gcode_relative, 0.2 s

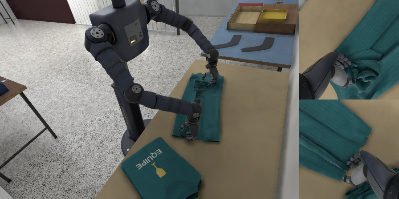R 501 -140 47, -67 -18 -72, 69 19 -70, 37, tips 15 21 125, 21 72 125, 4 72 125, -13 73 121, -28 75 109. L 418 345 60, -57 -7 -82, -81 -9 57, 42, tips 15 -18 124, 21 -76 125, 4 -75 125, -12 -76 122, -28 -78 109. Base. Camera 859 -744 942, -53 54 -66, 79 59 -15

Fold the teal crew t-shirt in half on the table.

T1 G91 G1 X0.9 Y-0.6 Z1.3 A0.0 B-0.3 C0.0 S36.5
T2 G91 G1 X0.1 Y-0.6 Z2.4 A0.3 B-0.7 C0.2 S42.5
